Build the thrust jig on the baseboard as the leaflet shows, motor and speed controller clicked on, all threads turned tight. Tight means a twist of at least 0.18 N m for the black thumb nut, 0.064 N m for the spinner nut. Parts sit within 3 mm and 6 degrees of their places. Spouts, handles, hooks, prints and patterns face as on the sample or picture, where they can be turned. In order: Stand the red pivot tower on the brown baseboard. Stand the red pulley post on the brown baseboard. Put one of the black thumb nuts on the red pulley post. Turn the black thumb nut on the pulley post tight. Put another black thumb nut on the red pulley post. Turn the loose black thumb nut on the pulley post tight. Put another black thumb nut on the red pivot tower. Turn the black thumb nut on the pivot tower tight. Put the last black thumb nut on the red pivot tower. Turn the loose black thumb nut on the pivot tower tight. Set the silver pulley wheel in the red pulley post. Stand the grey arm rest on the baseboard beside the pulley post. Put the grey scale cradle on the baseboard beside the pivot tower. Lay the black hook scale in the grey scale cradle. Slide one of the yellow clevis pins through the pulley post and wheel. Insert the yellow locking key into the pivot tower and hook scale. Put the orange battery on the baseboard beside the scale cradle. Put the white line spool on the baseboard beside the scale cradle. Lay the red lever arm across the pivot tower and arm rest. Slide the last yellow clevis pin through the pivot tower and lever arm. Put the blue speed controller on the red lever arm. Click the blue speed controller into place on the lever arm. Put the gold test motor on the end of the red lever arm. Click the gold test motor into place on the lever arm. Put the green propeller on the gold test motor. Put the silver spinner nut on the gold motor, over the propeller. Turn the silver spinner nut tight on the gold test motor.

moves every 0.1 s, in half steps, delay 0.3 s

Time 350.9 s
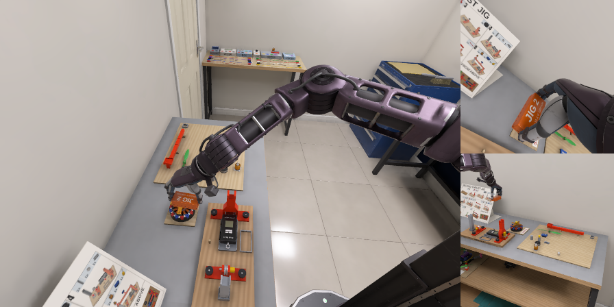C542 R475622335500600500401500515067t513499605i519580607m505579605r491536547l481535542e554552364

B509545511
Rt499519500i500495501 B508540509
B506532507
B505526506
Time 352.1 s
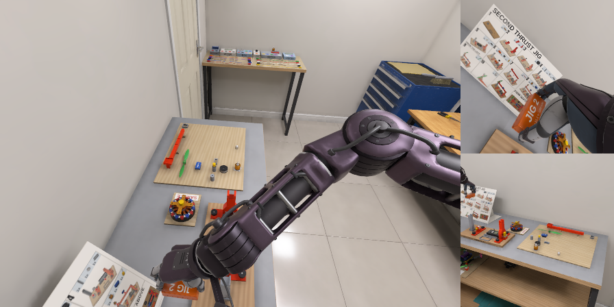C542 R480622286500600499400500509068t513499605i519580607m505579605r491536547l481535542e558552316

R545532557500538500500
R549536562500542498500
R549538562501542498500
R550538558501542498500
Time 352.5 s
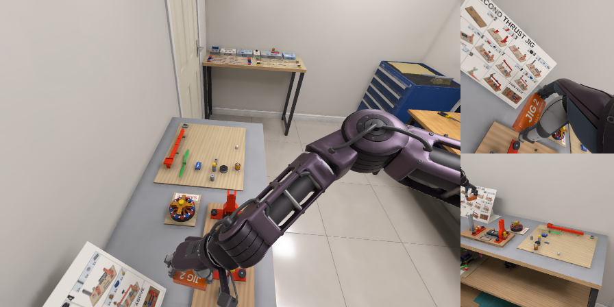C542 R485626293500600499403500524068t513499605i519580607m505579605r491536547l481535542e561554320

R551540557500542498500
R549540556500540500500
R549540556500540500500
R549542554500542500500
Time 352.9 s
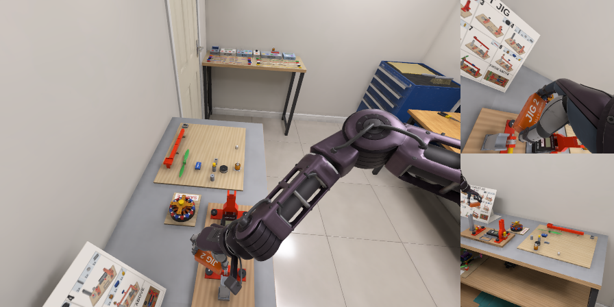C542 R495634305501600499414501551068t513499605i519580607m505579605r491536547l481535542e565557325

R548544552500542498500
R548546550500542500500
R545546548500542500500
R543546547502542500500
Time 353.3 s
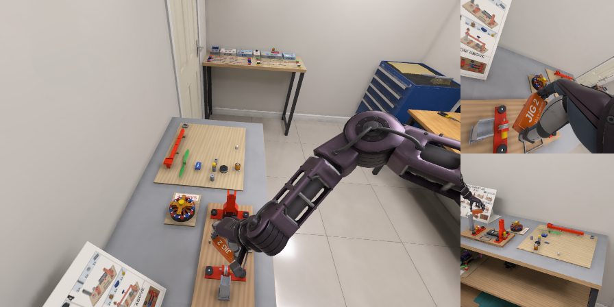C542 R504642317500600498431501573068t513499605i519580607m505579605r491536547l481535542e569559328

R542546545502542500500
R540548544500542500500
R537550542500540500500
R534552539502540500500
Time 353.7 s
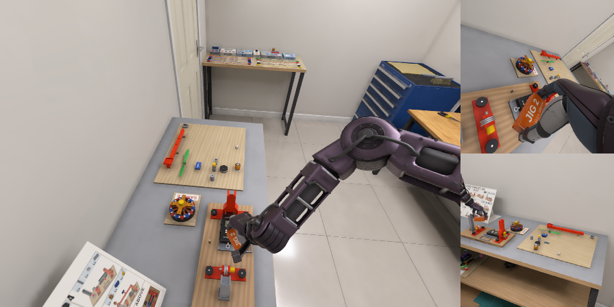C542 R513652326500600498455502589068t513499605i519580607m505579605r491536547l481535542e569562329

R530554536502542500500
R524554531502540500500
R519554528502538500500
R513552517502528501500
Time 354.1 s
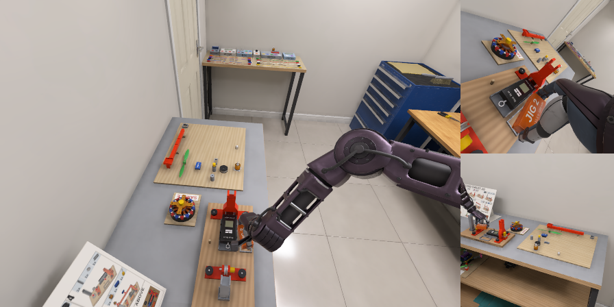C542 R520662335500600499481501598068t513499605i519580607m505579605r491536547l481535542e568567326

R506546509502516501500
R502528501500506500500
R502510500500502500500
hold
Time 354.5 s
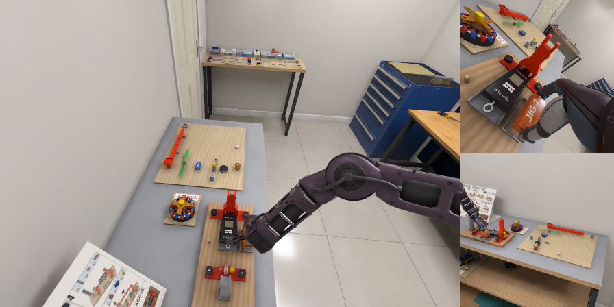C542 R522674340499600500504500600068t513499605i519580607m505579605r491536547l481535542e564575320

hold
hold
hold
R501496498
hold
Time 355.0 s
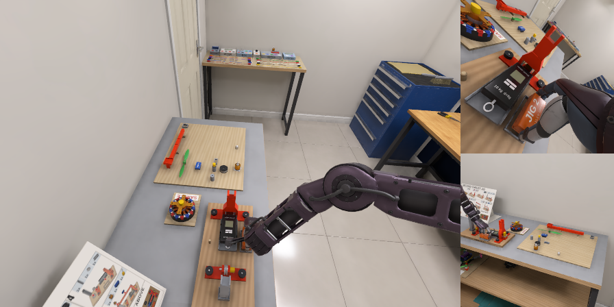C542 R523676340499600500506500600068t513499605i519580607m505579605r491536547l481535542e563579317

R501496498
R501498498
Rt498519500i501494501
R501498498
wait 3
Rt501519501i499495501
